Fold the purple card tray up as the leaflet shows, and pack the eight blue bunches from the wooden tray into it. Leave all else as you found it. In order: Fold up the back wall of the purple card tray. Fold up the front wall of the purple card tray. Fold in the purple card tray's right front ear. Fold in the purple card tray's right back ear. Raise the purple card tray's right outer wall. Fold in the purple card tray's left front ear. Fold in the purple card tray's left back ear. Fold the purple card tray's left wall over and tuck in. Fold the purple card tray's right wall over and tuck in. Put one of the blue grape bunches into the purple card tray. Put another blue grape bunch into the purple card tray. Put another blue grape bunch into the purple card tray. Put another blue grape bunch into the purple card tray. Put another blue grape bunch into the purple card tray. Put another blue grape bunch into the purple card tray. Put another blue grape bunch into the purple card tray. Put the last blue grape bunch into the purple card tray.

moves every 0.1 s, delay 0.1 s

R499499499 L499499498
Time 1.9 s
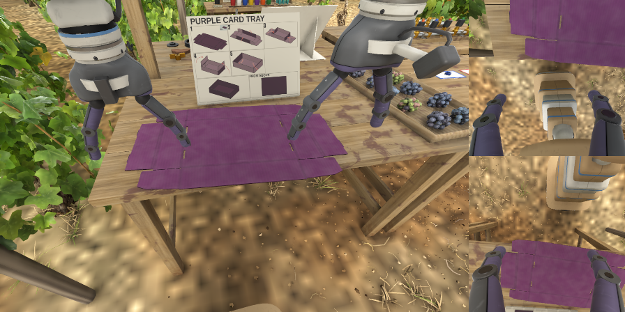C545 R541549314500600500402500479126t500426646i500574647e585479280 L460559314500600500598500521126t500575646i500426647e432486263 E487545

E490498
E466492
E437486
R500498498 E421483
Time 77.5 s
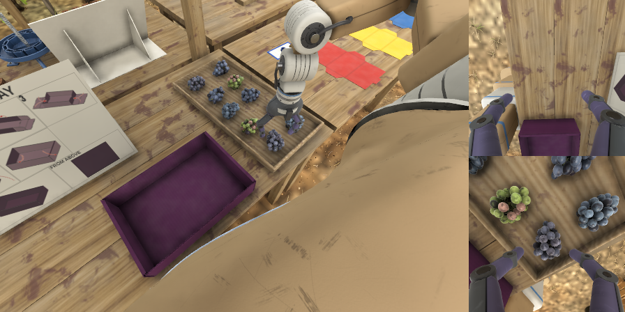C559 R534629345500600500599500510072t500455646i500544647e579532346 L392598236500600500435500576111t500564646i500437647e376510189 E460559

R500517499501500501500t500504500i500495500
R500505499t500504500i500495500
Rt500505500i500495500
Rt500505500i500495500
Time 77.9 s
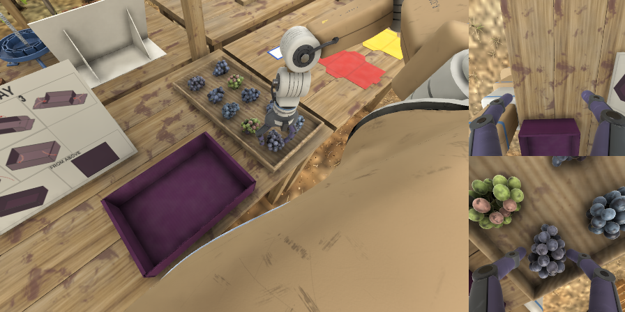C559 R534638344500600500600500510062t500460646i500538647e577537346 L392598235500600500435500576111t500564646i500437647e376509188 E460559

Rt500505500i500495500
Rt500505500i500495500
Rt500501499i500498499
Rt500504499i500493499
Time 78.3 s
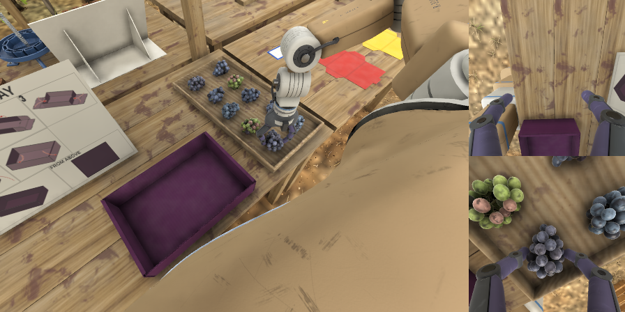C559 R534638345500600500600500510053t500465646i500534647e578537346 L392598235500600500435500576111t500564646i500437647e376509188 E460559

Rt500507499i500489498
Rt500507499
Rt500508499i500489498
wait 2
R500498500
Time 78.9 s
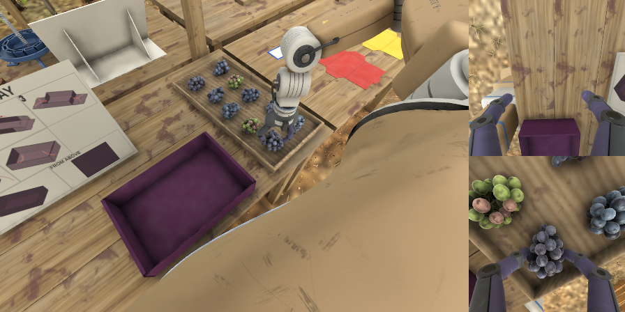C559 R534638345500600500600500510050t500466646i500533647e578537346 L392598235500600500435500576111t500564646i500437647e376509188 E460559

hold
R500498499
hold
hold
R500479499
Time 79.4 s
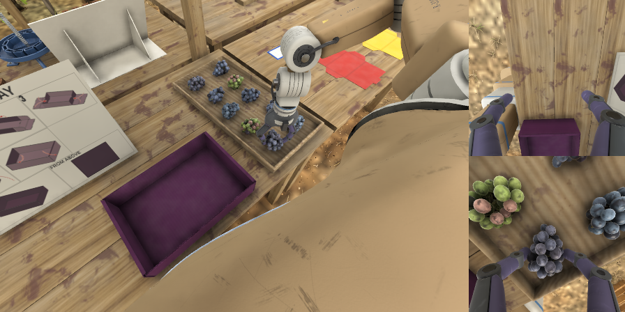C559 R534638345500600500600500510049t500467646i500532647e578537346 L392598235500600500435500576111t500564646i500437647e376509188 E460559

R498458498500501500500
R488447494500503500500
R473447488500506500500
R449465480500511499500e444473513
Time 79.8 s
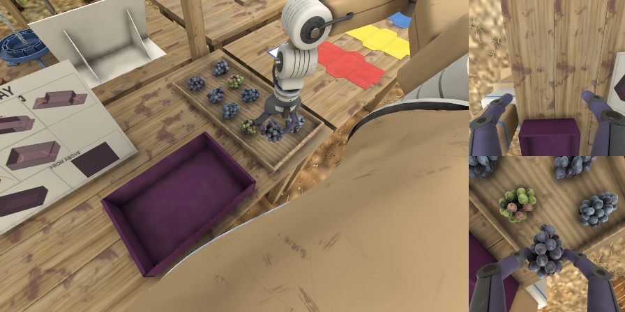C559 R528619343499600501600501505049t500467646i500532647e577528346 L392598235500600500435500576111t500564646i500437647e375509189 E460559

R427484471500516499500e412477513
R418495467499518499500e404487504
R419500466499518500500e409498492
R428510469500517501500e420509484
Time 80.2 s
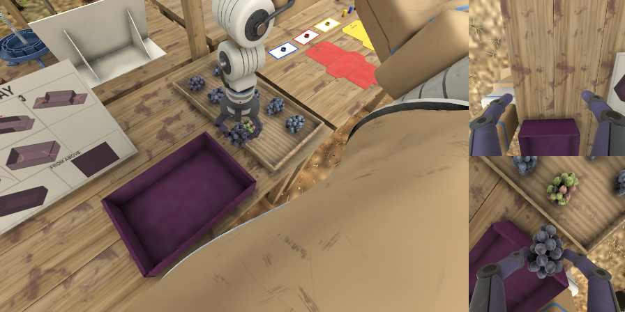C559 R496615331501600500598499481049t500467646i500532647e539522348 L392598235500600500435500576111t500564646i500437647e376509188 E460559

R440523473500514502500
R465537484500508502500
R488546495500503501500
R499541500
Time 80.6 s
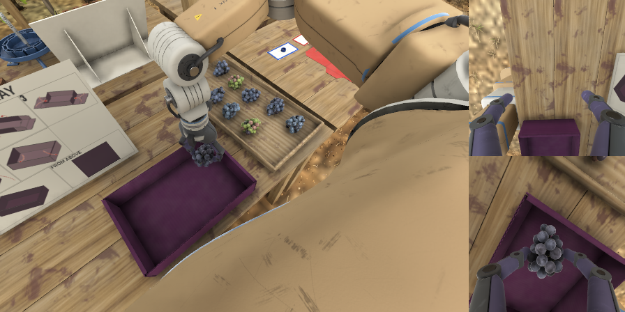C559 R478627323501600500595499468049t500467646i500532647e521529344 L392599235500600500435500576111t500564646i500437647e376509189 E460559

R502529501
R503515501
hold
hold
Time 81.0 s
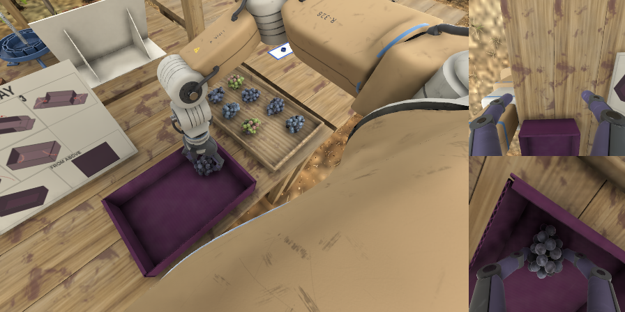C559 R478639323500600500595500467049t500467646i500532647e518539342 L392599235500600500435500576111t500564646i500437647e376509188 E460559

hold
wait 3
R502499501
hold
hold
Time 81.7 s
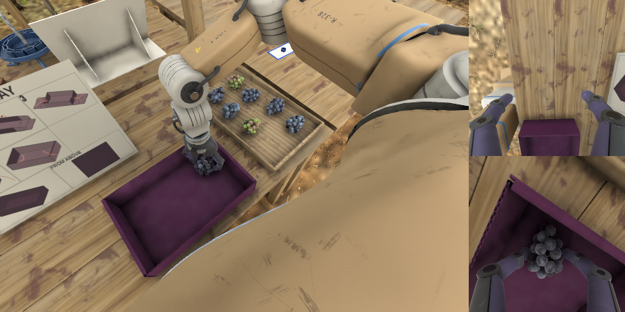C559 R478639324500600500595500468049t500467646i500532647e519539343 L392599235500600500435500576111t500564646i500437647e376509188 E460559

hold
Rt500503499i500494499
R501496499t500501500i500499500
R501486500t500498500i500502500
R502475501t500496500i500504500
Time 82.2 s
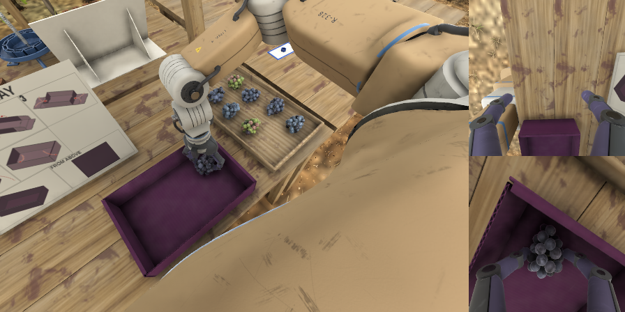C559 R478638324500600500595500467050t500466646i500533647e519539343 L392599235500600500435500576111t500564646i500437647e376509188 E460559

R504462507500502500500t500490500i500511500
R507455516500504500500t500487500i500513500
R513467538500508500500t500491500
R520483560500513500500
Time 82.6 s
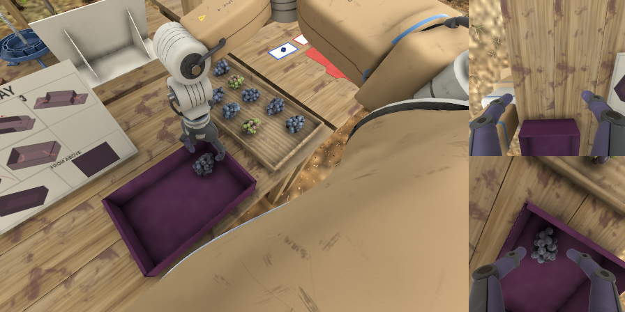C559 R480624327500600501594501465069t500456646i500542647e524529345 L392599235500600500435500576111t500564646i500437647e376509188 E460559

R524494570500515500500
R525498574500516500500
R524499571500516500500
R523500568501515500500
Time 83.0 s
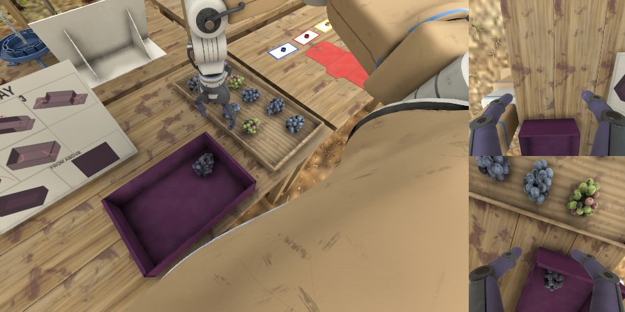C559 R488620355500600500584500446078t500452646i500547647e537527349 L392598235500600500435500576111t500564646i500437647e376509188 E460559

R519505554501512500500
R512508534501508499500
R506506517
R501501504
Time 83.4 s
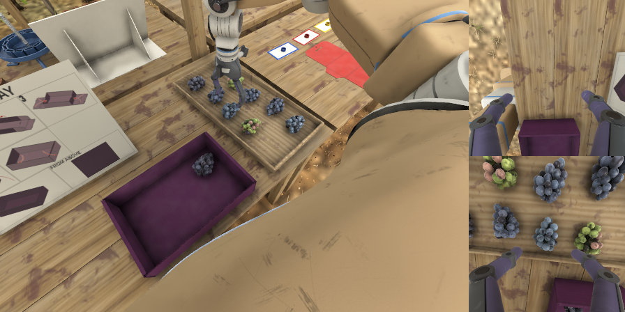C559 R497622379500600499573499431078t500452646i500547647e537530349 L392598235500600500435500576111t500564646i500437647e376509188 E460559

hold
hold
R501499499
hold
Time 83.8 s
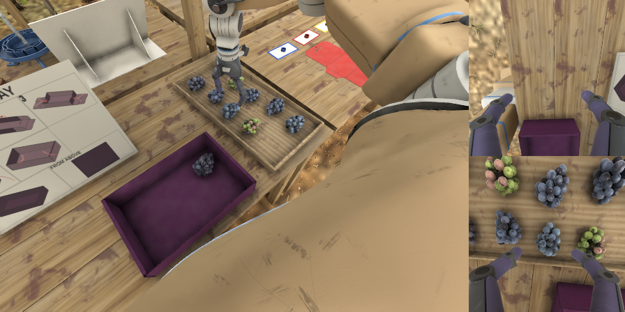C559 R497622380500600500573500431078t500452646i500547647e536531349 L392598235500600500435500576111t500564646i500437647e376509188 E460559

R501500498
hold
hold
hold
R501515496500502501500t500506500i500496500
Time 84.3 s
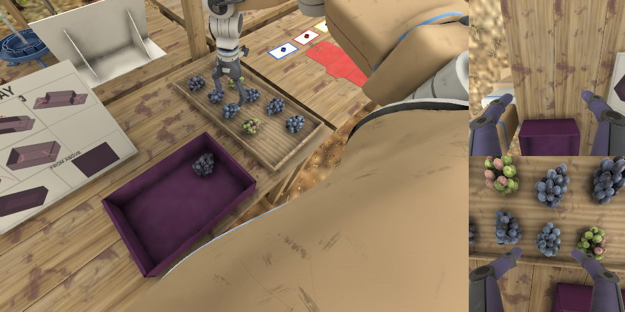C559 R497623380500600500573500431078t500452646i500547647e536531349 L392598235500600500435500576111t500564646i500437647e376509188 E460559

R502531494500504501500
R502536496500503500500i500496500
R501529498t500504500i500495500
R501517498t500504500
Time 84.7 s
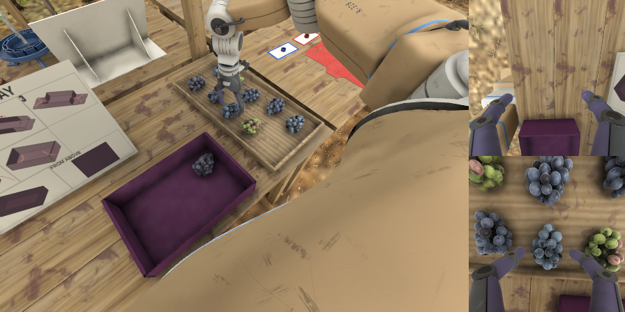C559 R497635379500600500570500429069t500458646i500543647e535538349 L392598235500600500435500576111t500564646i500437647e376509188 E460559

Rt500504500i500495500
Rt500505500i500495500
Rt500505500i500495500
R501499499t500505500i500495500
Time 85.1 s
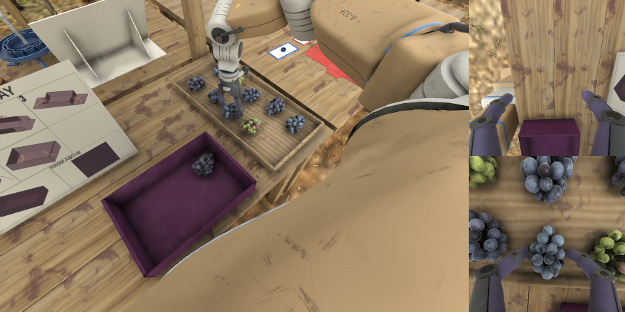C559 R497638379500600500570500429056t500464646i500537647e534541348 L392598235500600500435500576111t500564646i500437647e376509188 E460559

Rt500505500i500495500
Rt500502499i500497499
Rt500504499i500492499
Rt500506499i500489498
hold
Rt500508499i500490498
Ri500490498
R501498498
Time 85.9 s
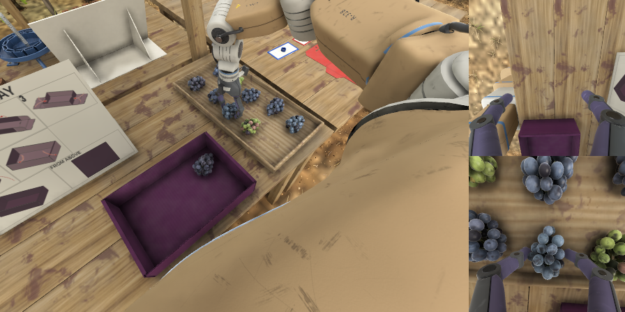C559 R497638379500600500570500429050t500467646i500534647e534541348 L392598235500600500435500576111t500564646i500437647e376509188 E460559

hold
hold
hold
R501479499
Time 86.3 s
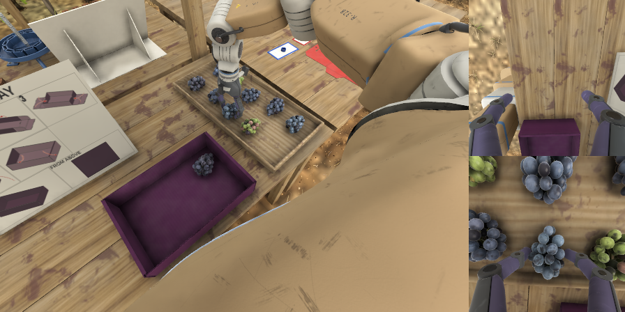C559 R497638378500600500570500429050t500468646i500534647e534541348 L392598235500600500435500576111t500564646i500437647e376509188 E460559

R501460497
R500448489500499500500
R500448476500496500500
R498462450500491500500e518475501
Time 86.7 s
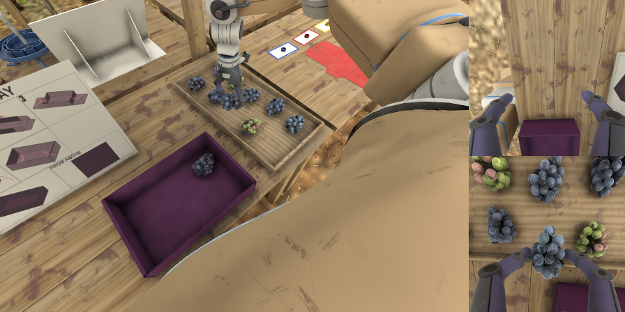C559 R497622376500600501571501430050t500468646i500534647e538532349 L392598235500600500435500576111t500564646i500437647e376509188 E460559

R497483428500487499500e509481499
R496494415499484499500e498486498
R495498412499483500500e484492496
R496500413499484500500e472496494
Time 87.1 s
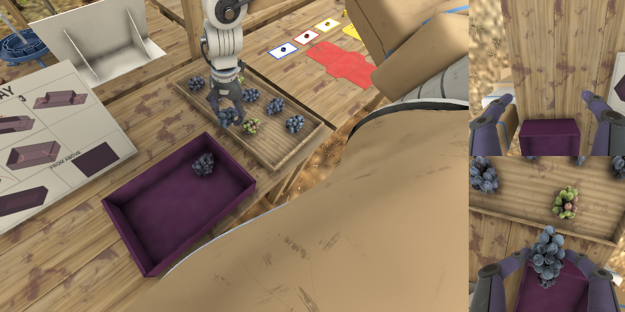C559 R494615346500600502584501445050t500468646i500534646e544523350 L392598235500600500435500576111t500564646i500437647e376509188 E460559

R496502415498485499500
R497514426498486499500
R497528444499489500500
R499540466499494500500
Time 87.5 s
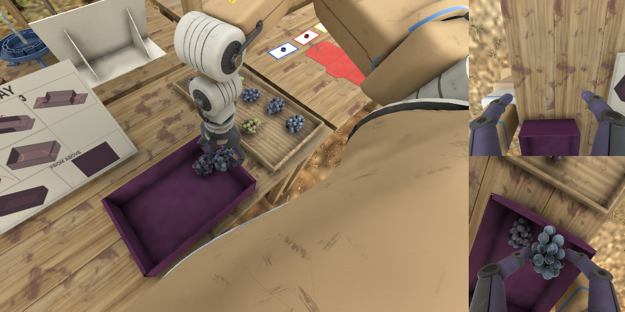C559 R492619313500600501593501464050t500468646i500534646e528523346 L392598235500600500435500576111t500564646i500437647e376509189 E460559

R501545487
R502538497
R502525500
R501512500
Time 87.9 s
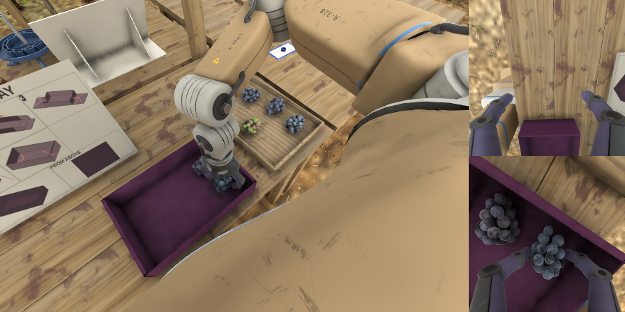C559 R492636307500600501594500467050t500468646i500534646e519538343 L392598235500600500435500576111t500564646i500437647e376509188 E460559

hold
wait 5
R501499500
hold
R502499500
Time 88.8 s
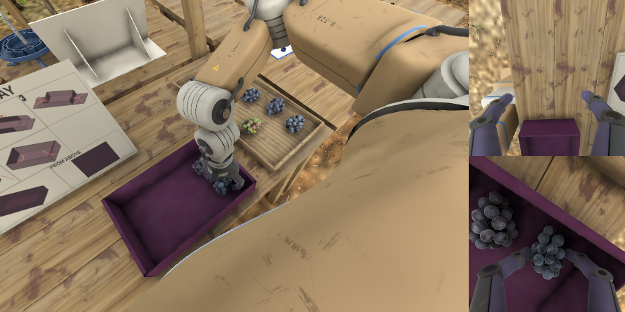C559 R492638308500600501594500467050t500468646i500534646e520541343 L392598235500600500435500576111t500564646i500437647e376509188 E460559

hold
hold
Rt500503499i500495499
R501496500t500501500i500499500
R501484500t500498500i500502500
